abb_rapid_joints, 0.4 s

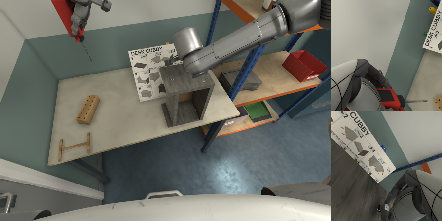R joints 94 48 -111 116 47 -84 97, 658 -197 1115, 0 -46 -89, 99 -9 5, 2, tips 18 38 122, 19 64 124, 7 48 70, -11 45 61. L joints 120 57 -110 97 -105 75 -129, 664 239 1304, 1 53 -85, -100 5 2, 35, tips 14 -24 134, 24 -76 136, 6 -76 135, -11 -75 131. Torso joints 887. Base. Head -5 56. Camera 129 -6 1573, 55 -5 -83, -9 -100 0
T_ROB_R: MoveAbsJ [94.2,48.2,-110.9,116.4,46.6,-84.3,96.5], vmax, fine, tool0;
T_ROB_R: g_MoveTo 1.8;
T_ROB_R: Set_thumb [17.6,38.0,122.0];
T_ROB_R: Set_index [18.7,64.0,123.5];
T_ROB_R: Set_middle [6.9,48.0,69.7];
T_ROB_R: Set_ring [-11.5,45.5,61.4];
T_ROB_L: MoveAbsJ [119.8,57.1,-109.8,96.9,-105.5,74.8,-129.4], vmax, fine, tool0;
T_ROB_L: g_MoveTo 35.4;
T_ROB_L: Set_thumb [14.3,-24.2,133.6];
T_ROB_L: Set_index [24.3,-75.9,135.8];
T_ROB_L: Set_middle [6.2,-75.7,134.7];
T_ROB_L: Set_ring [-11.1,-74.9,131.2];
Set_torso [886.8];
Set_base [0.0,0.0,0.0];
Set_head [-5.1,55.9];

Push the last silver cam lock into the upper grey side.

T_ROB_R: MoveAbsJ [93.7,47.6,-111.4,116.5,45.1,-85.4,97.7], vmax, fine, tool0;
T_ROB_R: g_MoveTo 0.0;
T_ROB_R: Set_thumb [16.6,42.9,120.9];
T_ROB_R: Set_index [19.5,59.8,121.5];
T_ROB_R: Set_middle [6.9,48.1,69.8];
T_ROB_R: Set_ring [-11.5,45.5,61.3];
T_ROB_L: MoveAbsJ [119.8,57.0,-109.8,96.9,-105.4,74.9,-129.5], vmax, fine, tool0;
T_ROB_L: g_MoveTo 20.3;
T_ROB_L: Set_thumb [26.3,-75.2,109.6];
T_ROB_L: Set_index [22.0,-47.0,125.7];
T_ROB_L: Set_middle [6.1,-61.6,129.6];
T_ROB_L: Set_ring [-11.9,-66.6,129.1];
Set_base [0.0,-0.1,0.0];
